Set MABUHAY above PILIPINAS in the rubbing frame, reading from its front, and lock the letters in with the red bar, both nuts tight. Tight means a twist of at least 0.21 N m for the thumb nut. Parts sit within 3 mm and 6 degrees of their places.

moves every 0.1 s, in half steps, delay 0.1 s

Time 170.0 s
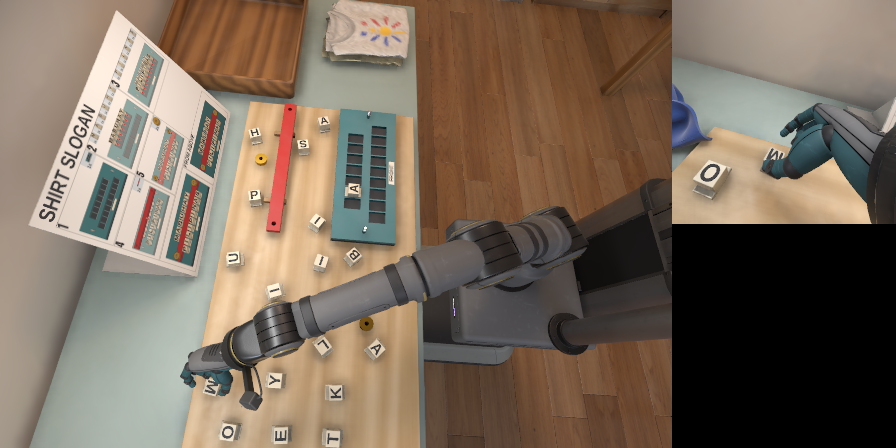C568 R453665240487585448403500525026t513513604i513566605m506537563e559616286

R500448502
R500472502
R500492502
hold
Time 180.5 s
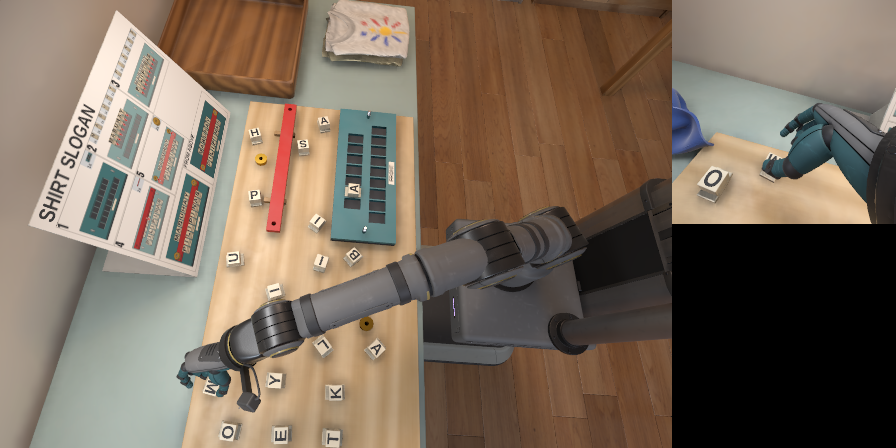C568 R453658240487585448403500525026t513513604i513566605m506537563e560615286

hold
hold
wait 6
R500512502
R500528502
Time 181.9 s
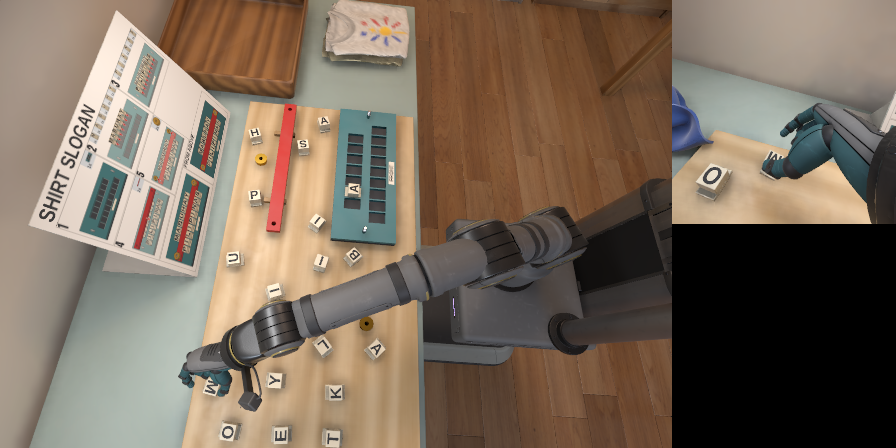C568 R453664240487585448403500525026t513513604i513566605m506537563e559616286

R500502502
hold
hold
R500470502
R500446502
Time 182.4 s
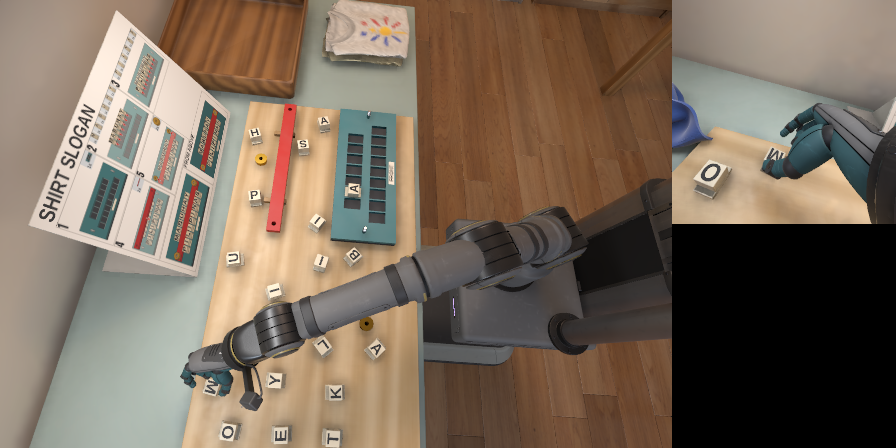C568 R453665240487585448403500525026t513513604i513566605m506537563e559616286

R500446502
hold
hold
hold
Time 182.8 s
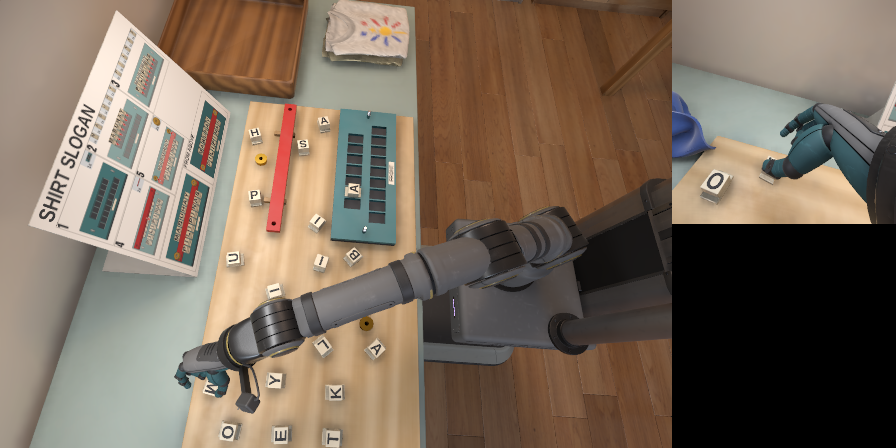C568 R453657240487585448403500525026t513513604i513566605m506537563e560615286

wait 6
R500512502
R500528502
R500538502
R500538500
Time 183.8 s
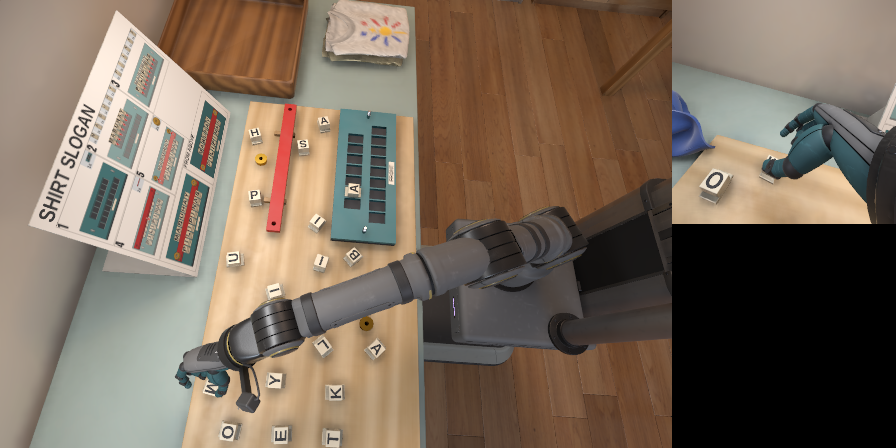C568 R453661240487585448403500525026t513513604i513566605m506537563e559616286

R500524500
hold
hold
hold
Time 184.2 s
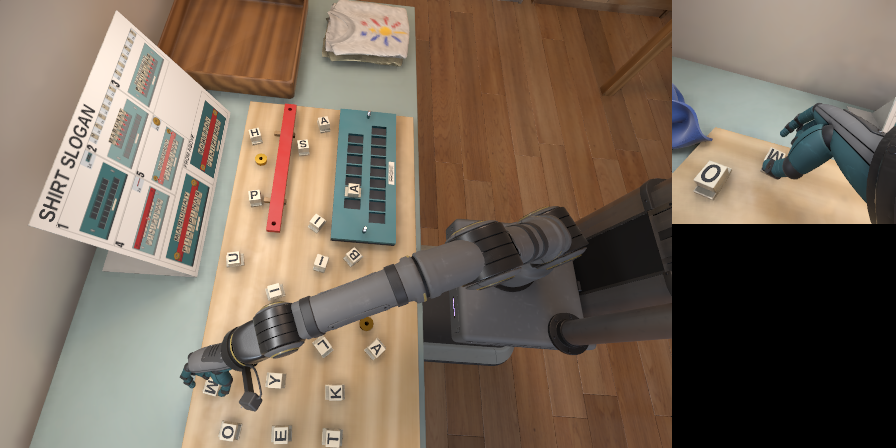C568 R453665240487585448403500525026t513513604i513566605m506537563e559616286

R500470502
R500446502
R500448502
R500472502
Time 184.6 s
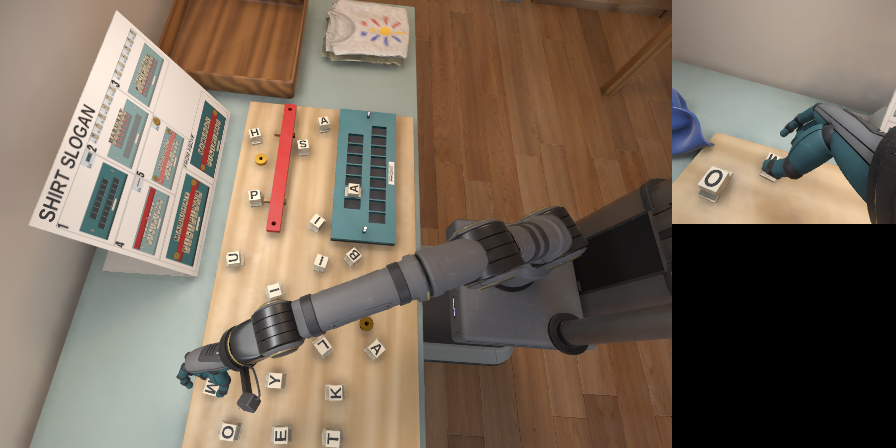C568 R453659240487585448403500525026t513513604i513566605m506537563e559616286

hold
hold
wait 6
R500512502
R500528502
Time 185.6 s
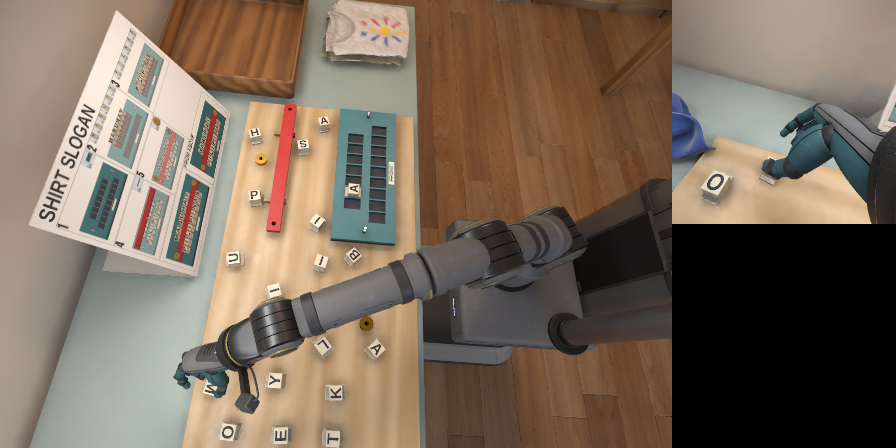C568 R453657240487585448403500525026t513513604i513566605m506537563e560615286

R500538502
R500538502
R500526502
hold
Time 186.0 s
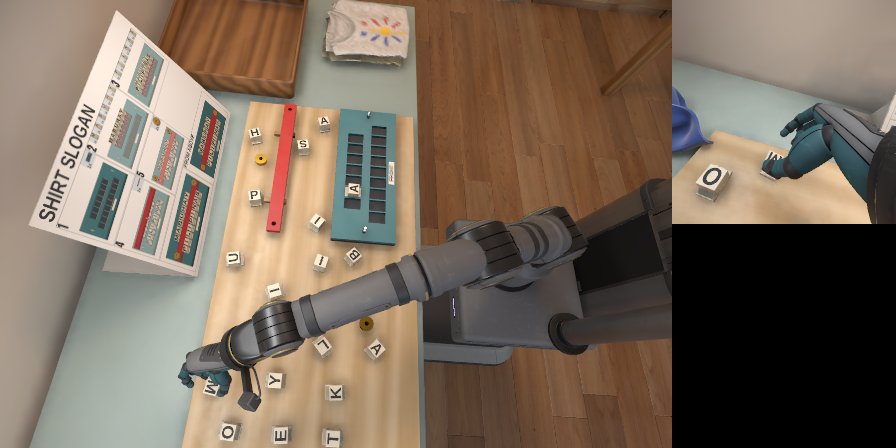C568 R453664240487585448403500525026t513513604i513566605m506537563e559616286

hold
hold
R502470500
R502446500
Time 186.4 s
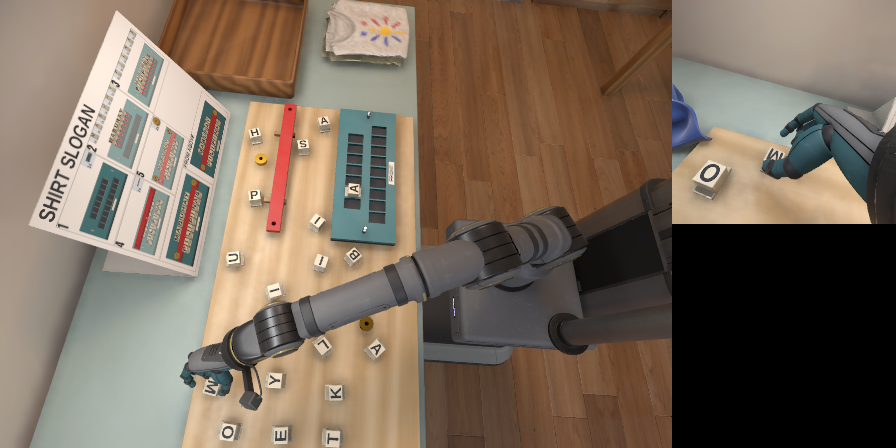C568 R453664240487585448403500525026t513513604i513566605m506537563e559616286

R500446502
R500470502
hold
hold
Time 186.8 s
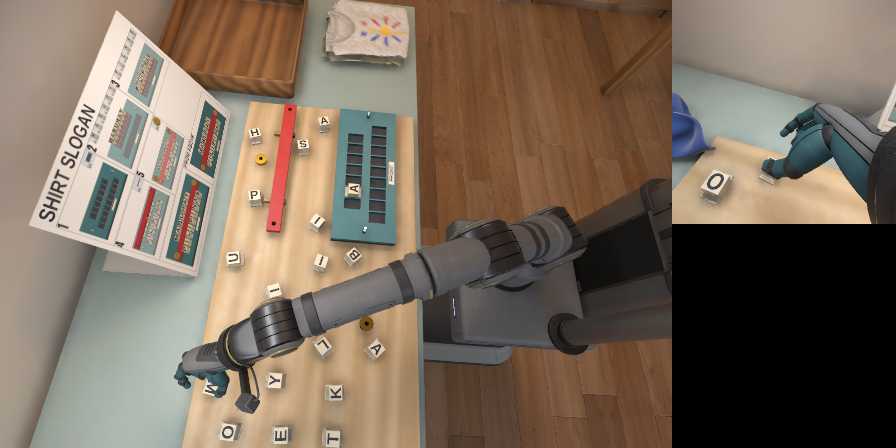C568 R453657240487585448403500525026t513513604i513566605m506537563e560615286

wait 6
R500514502
R500528502
R500540502
R500538502
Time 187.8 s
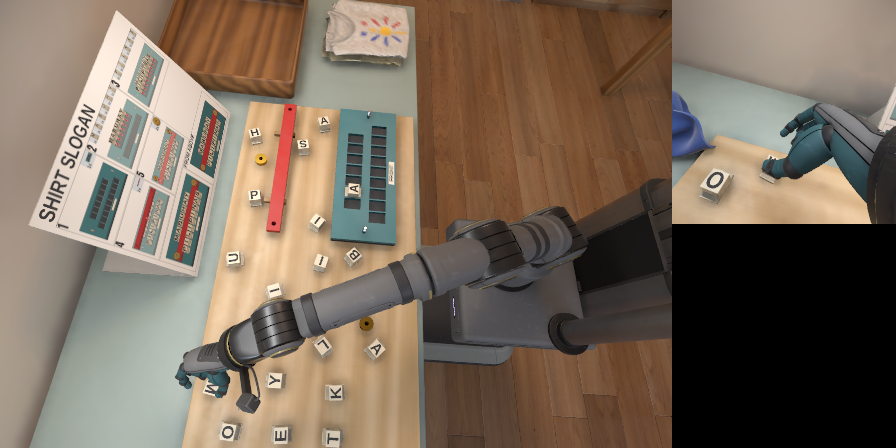C568 R453660240487585448403500525026t513513604i513566605m506537563e560616286

R500526502
hold
hold
hold
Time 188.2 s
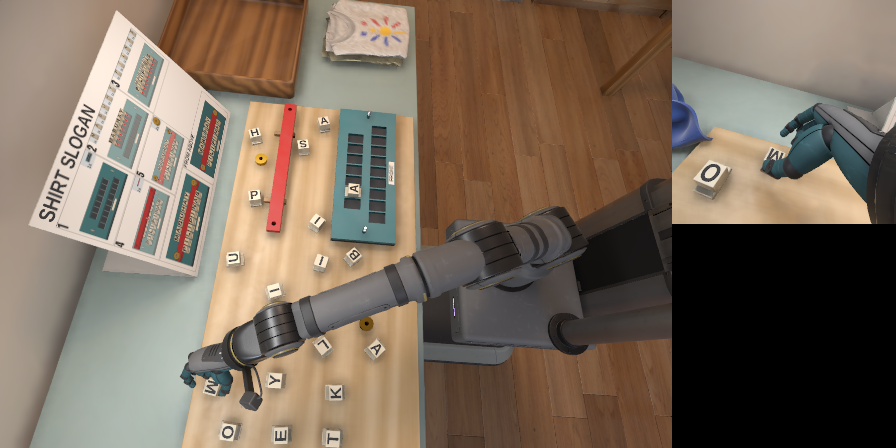C568 R453665240487585448403500525026t513513604i513566605m506537563e559616286

R500470502
R500444502
R500446502
hold
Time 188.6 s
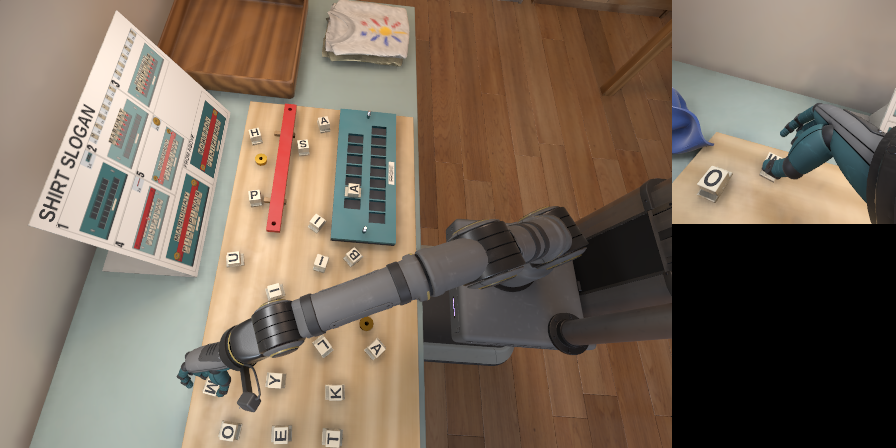C568 R453658240487585448403500525026t513513604i513566605m506537563e560615286

hold
hold
R500498502
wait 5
R500512502
R500528502
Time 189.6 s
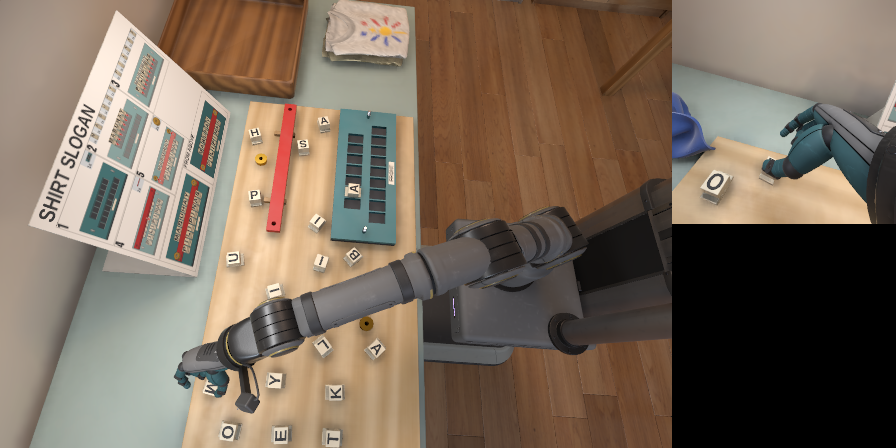C568 R453658240487585448403500525026t513513604i513566605m506537563e560615286

R500540500
R500538500
R500524500
R500512502
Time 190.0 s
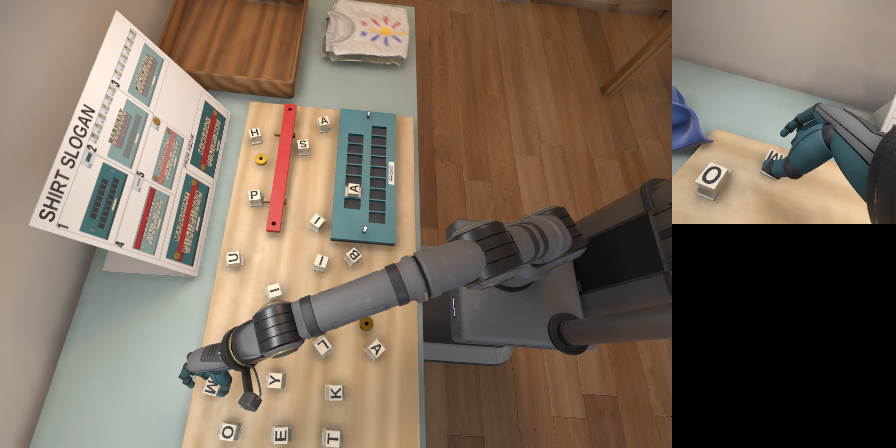C568 R453664240487585448403500525026t513513604i513566605m506537563e559616286

hold
hold
hold
R500470502
R500444502
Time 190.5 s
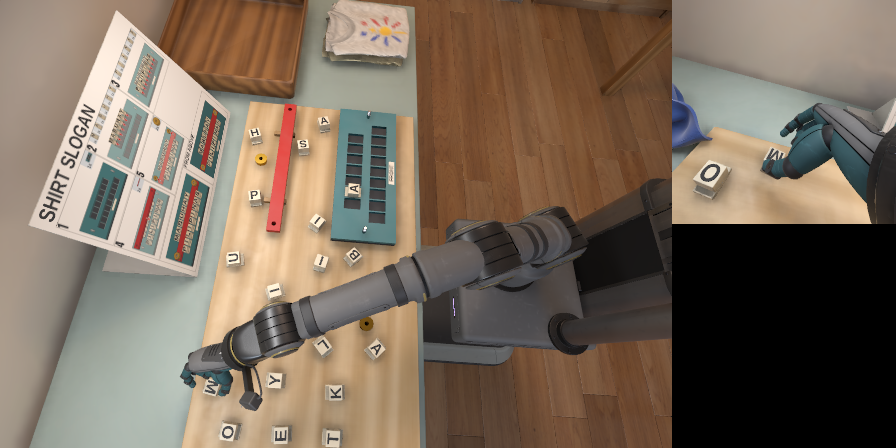C568 R453665240487585448403500525026t513513604i513566605m506537563e559616286

R502446502
hold
R500492502
hold
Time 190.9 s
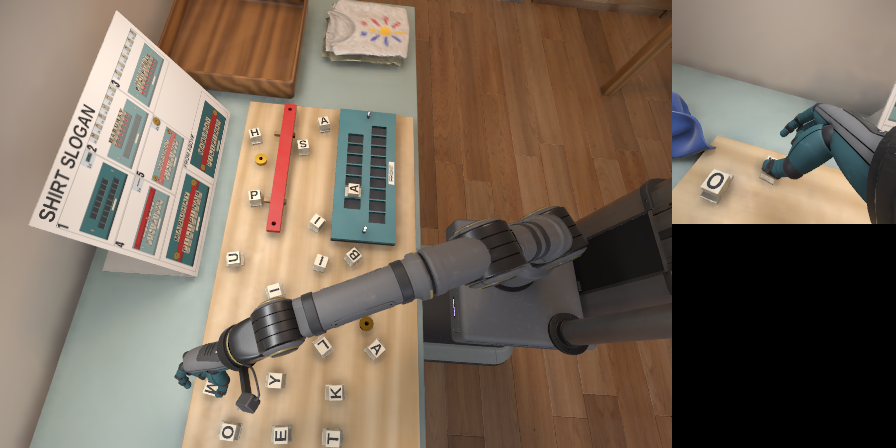C568 R454658240487585448403500525026t513513604i513566605m506537563e560615286

hold
hold
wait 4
R500514502
R500528502
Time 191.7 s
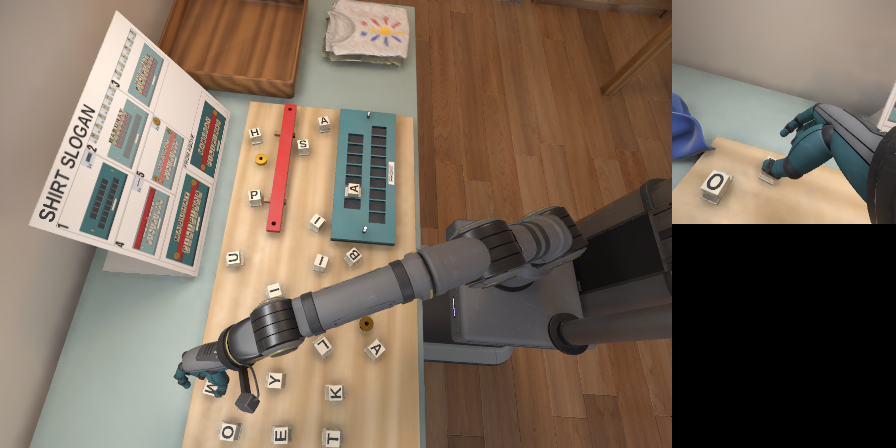C568 R453657240487585448403500525026t513513604i513566605m506537563e560615286

R500538500
R500538500
R500526500
hold
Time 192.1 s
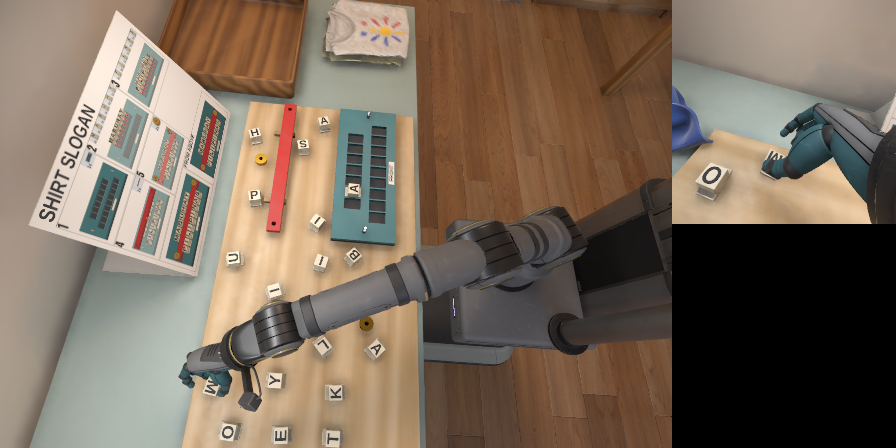C568 R453664240487585448403500525026t513513604i513566605m506537563e559616286

hold
hold
R500470502
R500446502
R500446502
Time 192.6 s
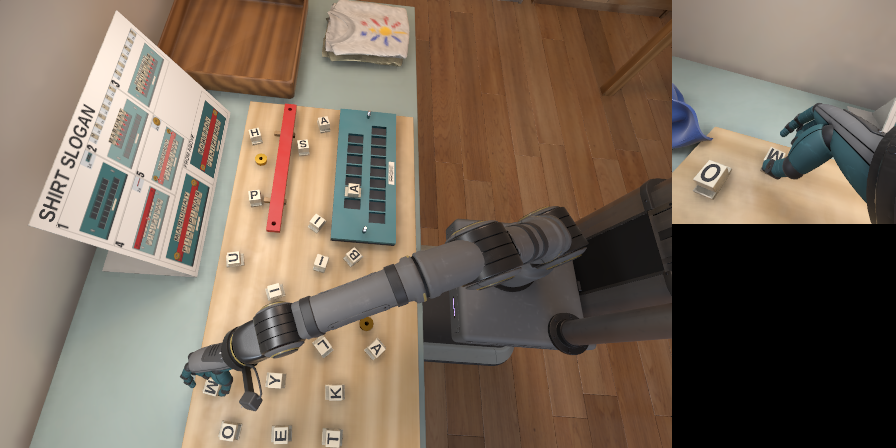C568 R453662240487585448403500525026t513513604i513566605m506537563e559616286

hold
hold
R500498502
hold
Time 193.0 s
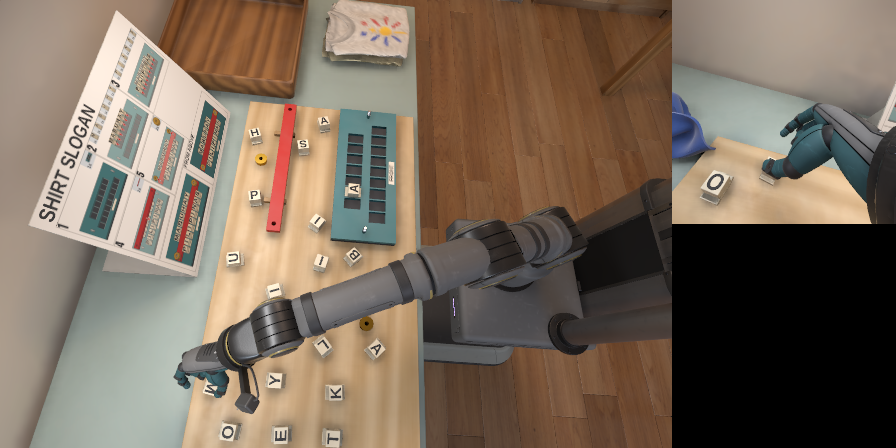C568 R453657240487585448403500525026t513513604i513566605m506537563e560615286

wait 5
R500512502
R500528502
R500538502
R500538502
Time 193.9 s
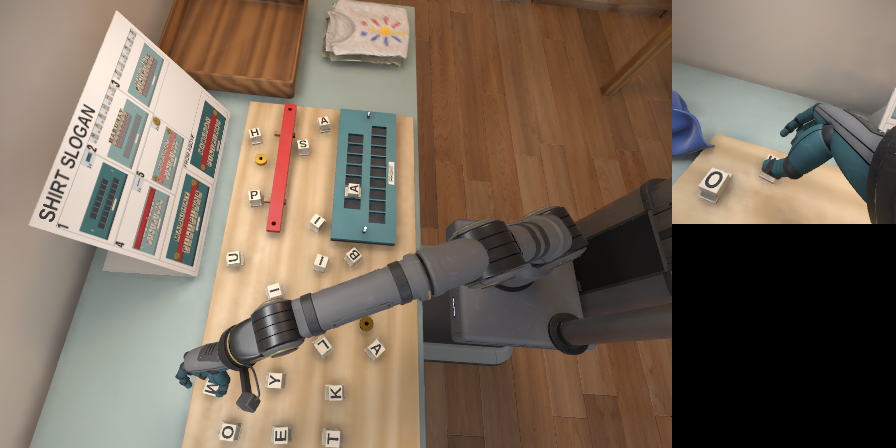C568 R453661240487585448403500525026t513513604i513566605m506537563e559616286

R500526502
hold
hold
R502498500
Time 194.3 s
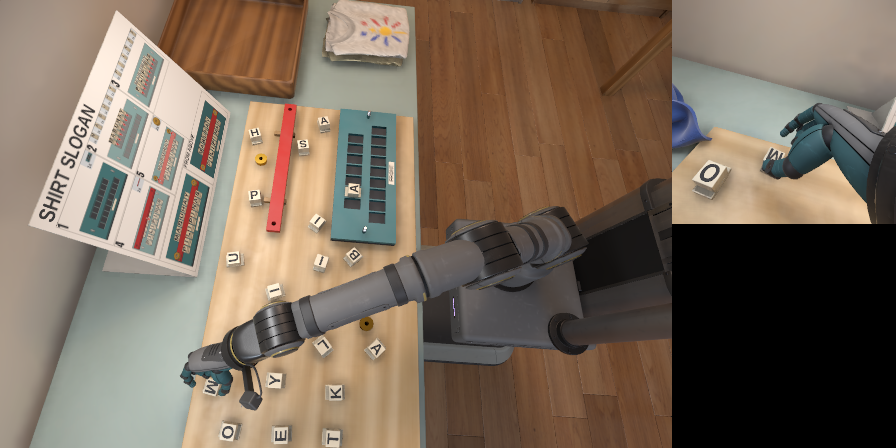C568 R453665240487585448403500525026t513513604i513566605m506537563e559616286

hold
R500494500
R500470502
R500446502
R500448502
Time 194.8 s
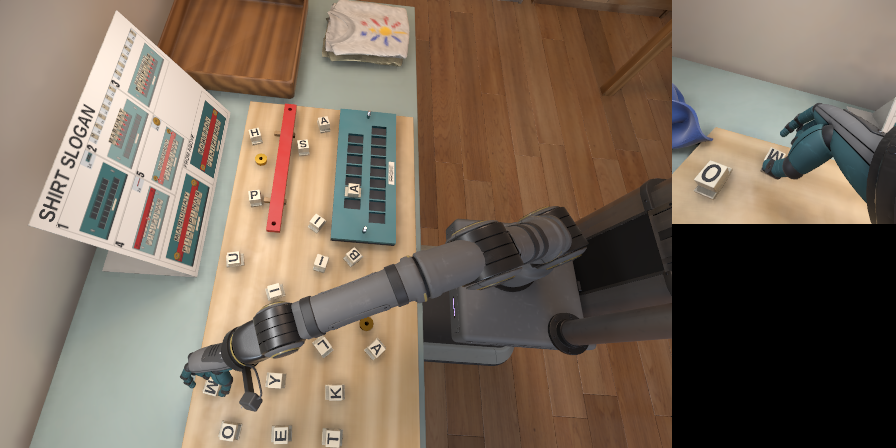C568 R453662240487585448403500525026t513513604i513566605m506537563e560615286

hold
hold
hold
hold
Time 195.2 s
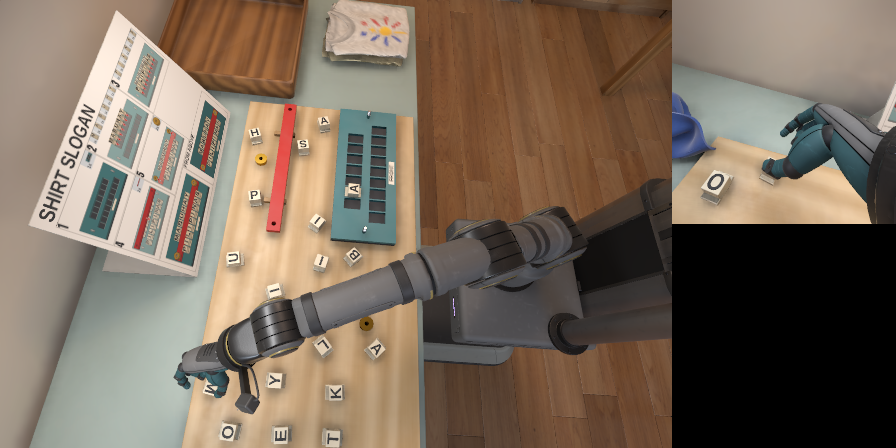C568 R453657240487585448403500525026t513513604i513566605m506537563e560615286

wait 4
R500512502
R500528502
R500540502
R500538502
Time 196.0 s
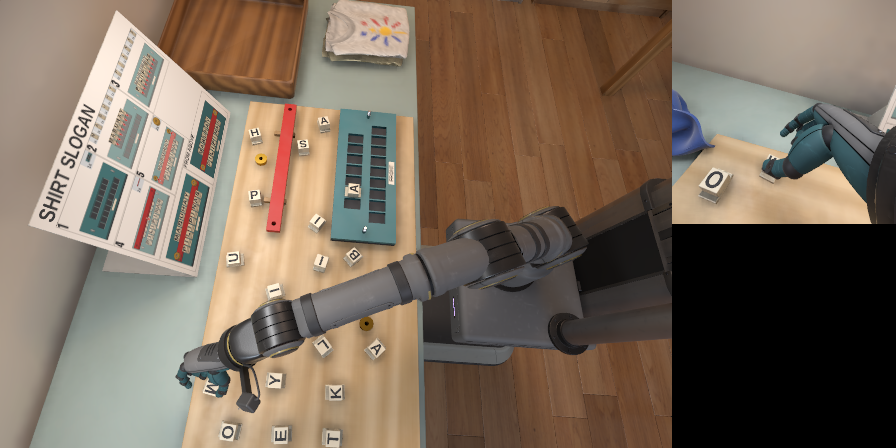C568 R453661240487585448403500525026t513513604i513566605m506537563e559616286

R500524502
R500512502
hold
hold
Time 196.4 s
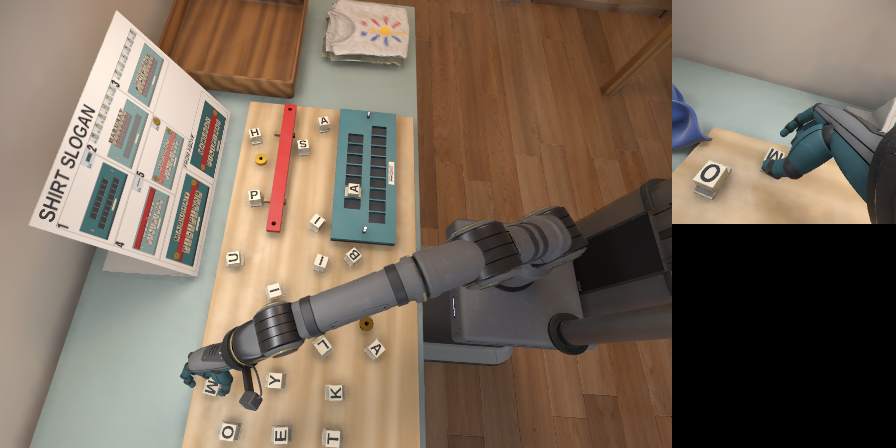C568 R453665240487585448403500525026t513513604i513566605m506537563e559616286

hold
R500470502
R500444502
R500446502
hold
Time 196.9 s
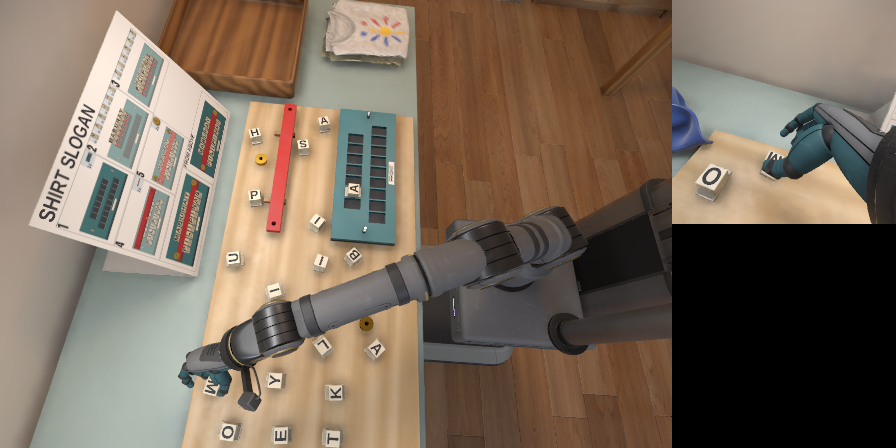C568 R453661240487585448403500525026t513513604i513566605m506537563e559616286

R500492500
hold
hold
hold
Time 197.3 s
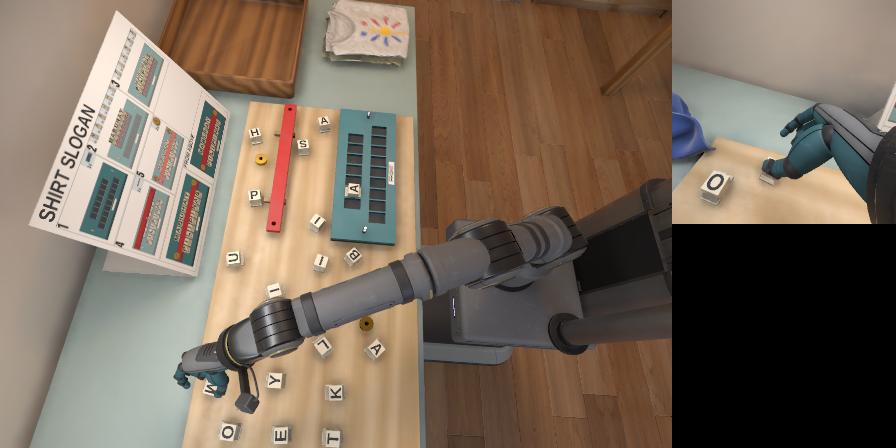C568 R453657240487585448403500525026t513513604i513566605m506537563e560615286

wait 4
R500514502
R500528502
R500540502
R500538502
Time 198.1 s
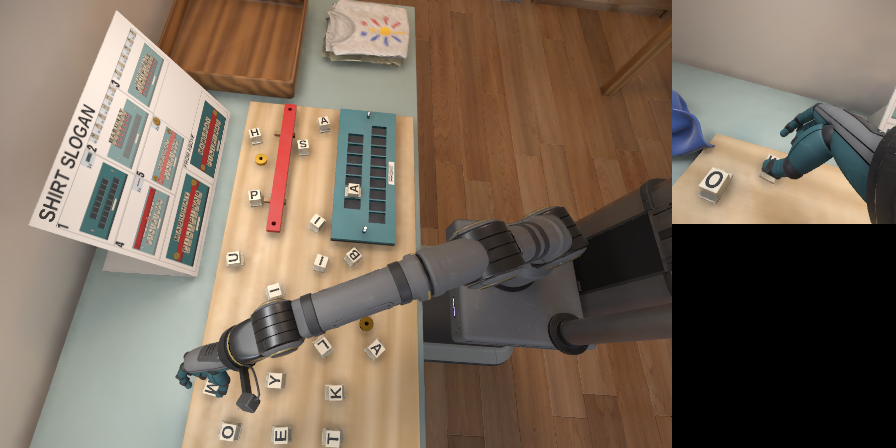C568 R453660240487585448403500525026t513513604i513566605m506537563e560615286

R500526502
hold
hold
hold
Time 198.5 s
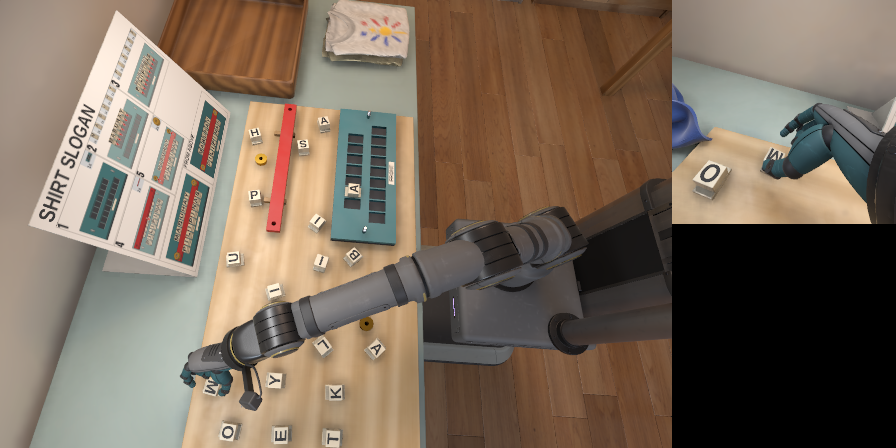C568 R453665240487585448403500525026t513513604i513566605m506537563e559616286

R502470502
R502446502
R500446502
hold
hold
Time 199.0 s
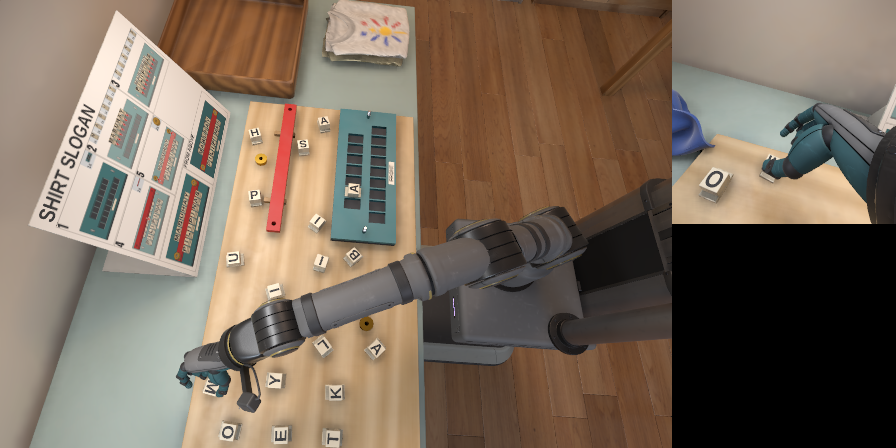C568 R453658240487585448403500525026t513513604i513566605m506537563e560615286

R500498502
hold
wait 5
R500512502
R500528502
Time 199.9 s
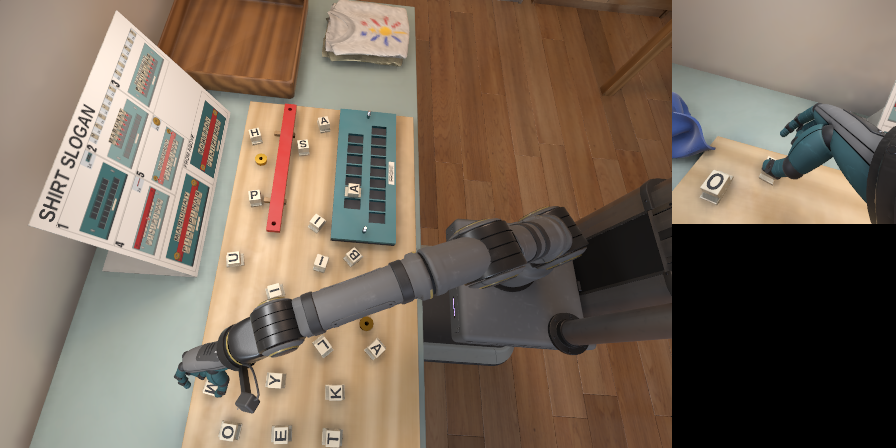C568 R453658240487585448403500525026t513513604i513566605m506537563e560615286

R500538500
R500538500
R500524500
R500512502
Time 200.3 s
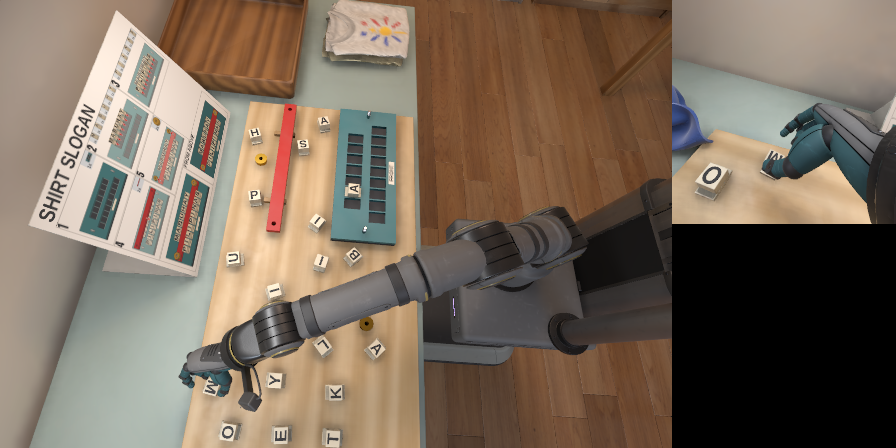C568 R453664240487585448403500525026t513513604i513566605m506537563e559616286

hold
hold
hold
R500470502
R500446502
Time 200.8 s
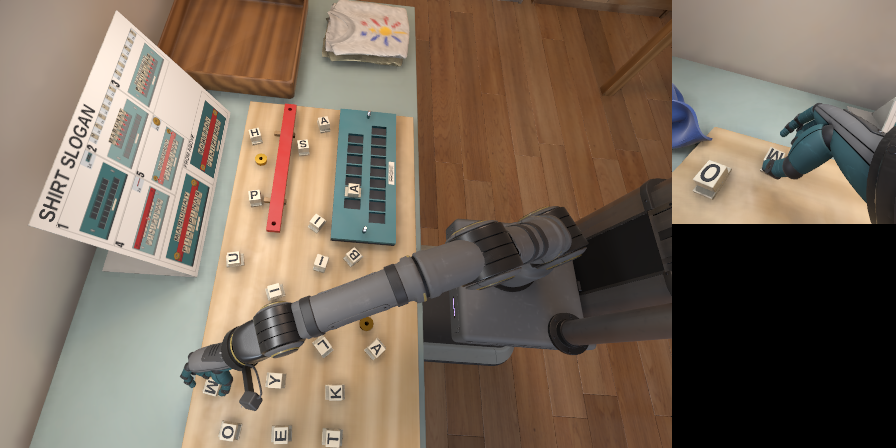C568 R453665240487585448403500525026t513513604i513566605m506537563e559616286

R500448502
R502472502
hold
hold
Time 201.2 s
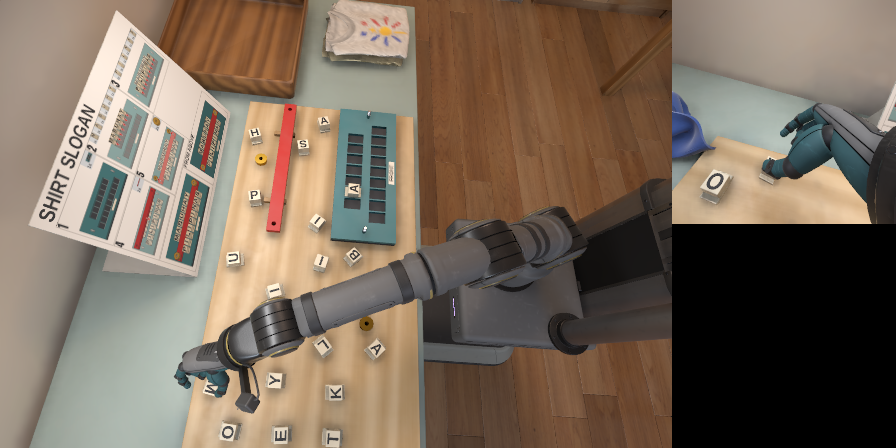C568 R453657240487585448403500525026t513513604i513566605m506537563e560615286

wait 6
R500512502
R500528502
R500538500
R500538500
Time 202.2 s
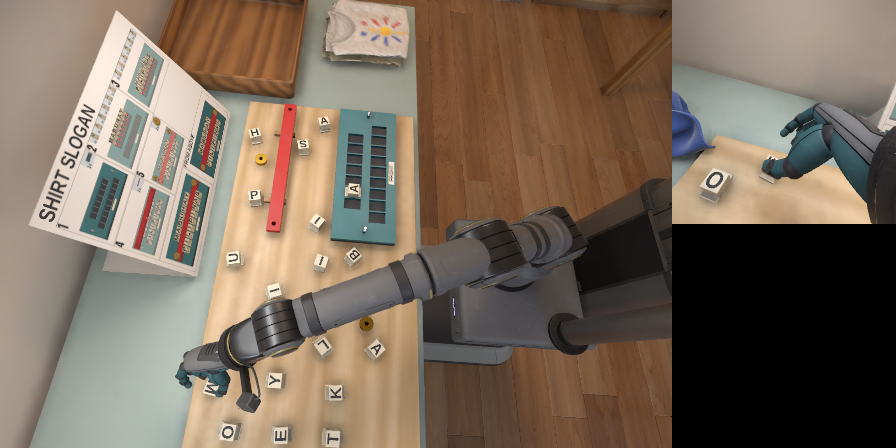C568 R453659240487585448403500525026t513513604i513566605m506537563e560615286

R500524500
R500512502
hold
hold
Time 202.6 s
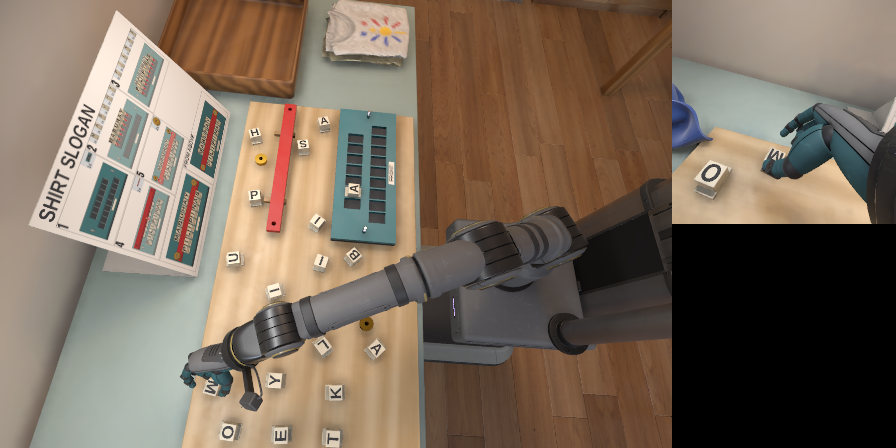C568 R453665240487585448403500525026t513513604i513566605m506537563e559616286

hold
R500470502
R500446502
R500446502
hold
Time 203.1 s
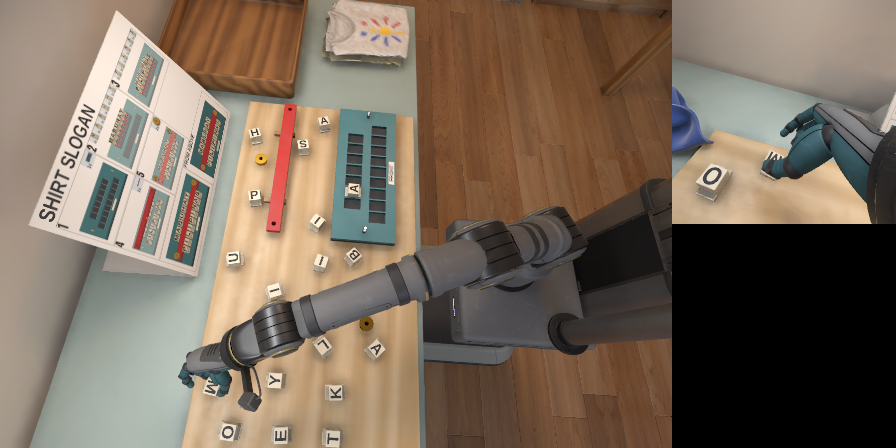C568 R453659240487585448403500525026t513513604i513566605m506537563e560615286

hold
hold
hold
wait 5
R500512502
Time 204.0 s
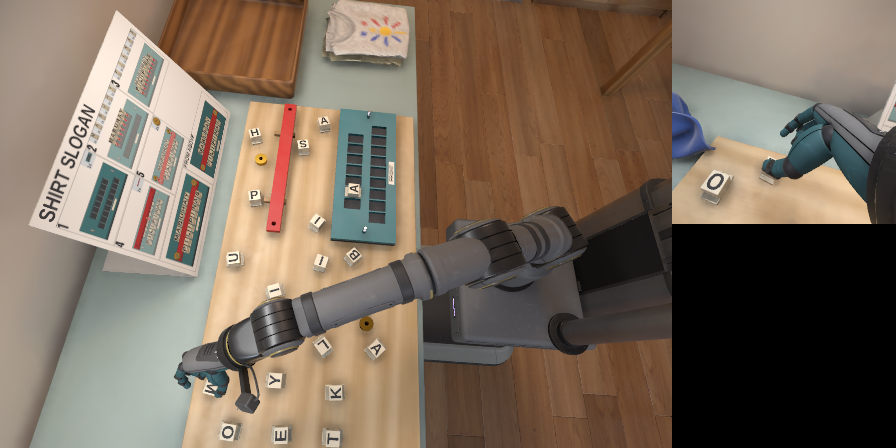C568 R453657240487585448403500525026t513513604i513566605m506537563e560615286

R500528502
R500538502
R500538502
R500524500
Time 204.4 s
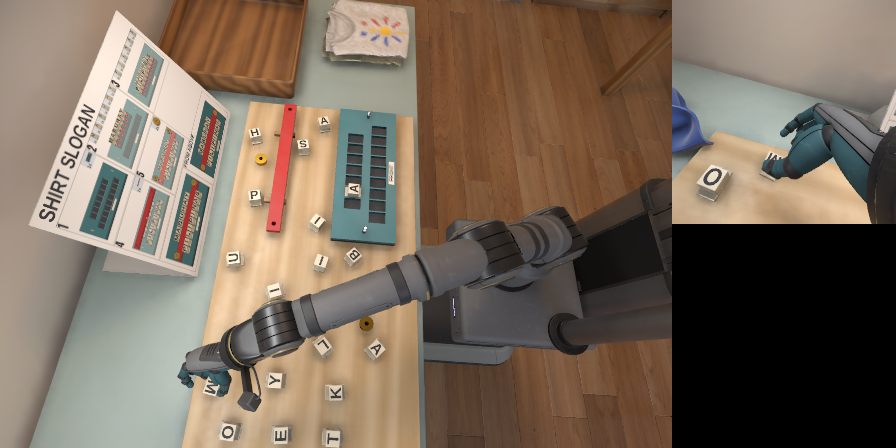C568 R453662240487585448403500525026t513513604i513566605m506537563e560616286

hold
hold
R500500502
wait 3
R500470502
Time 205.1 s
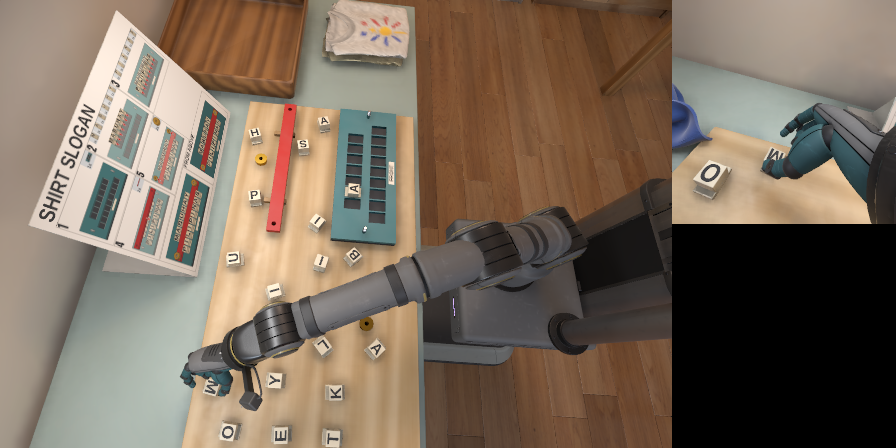C568 R453665240487585448403500525026t513513604i513566605m506537563e559616286

R500446502
R500446502
hold
hold
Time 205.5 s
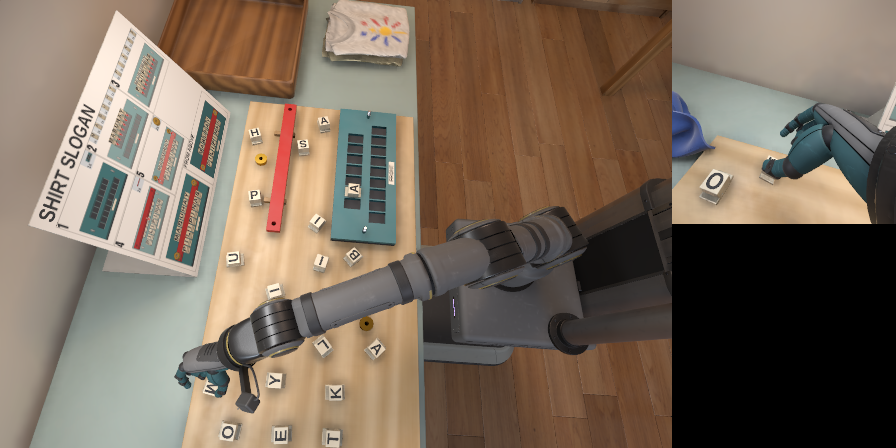C568 R453657240487585448403500525026t513513604i513566605m506537563e560615286

hold
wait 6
R500512502
R500528502
R500538502
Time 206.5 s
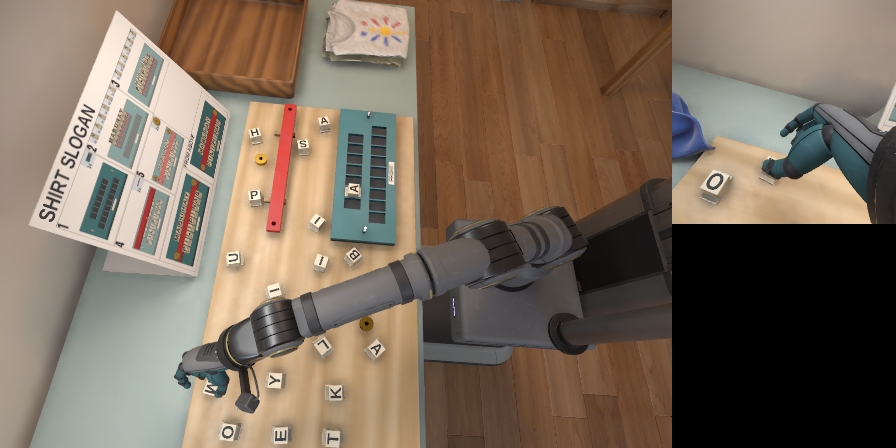C568 R453659240487585448403500525026t513513604i513566605m506537563e560615286

R500538502
R502524502
R502512500
hold
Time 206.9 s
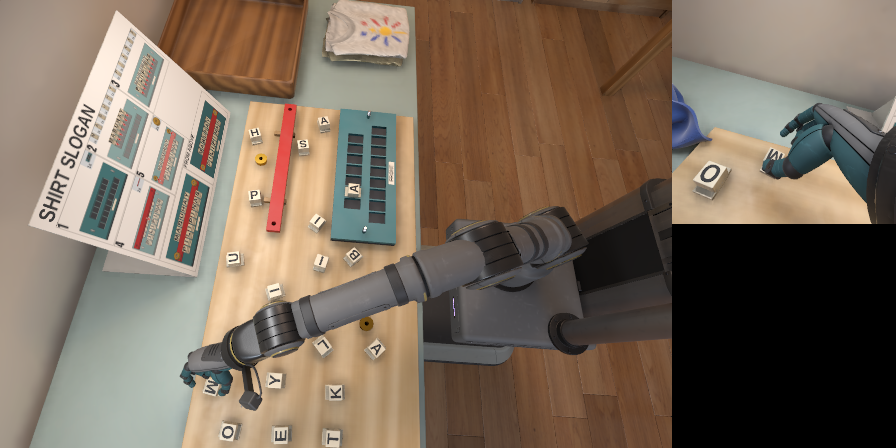C568 R453665240487585448403500525026t513513604i513566605m506537563e559616286

hold
hold
R500470502
R500446502
R500446502
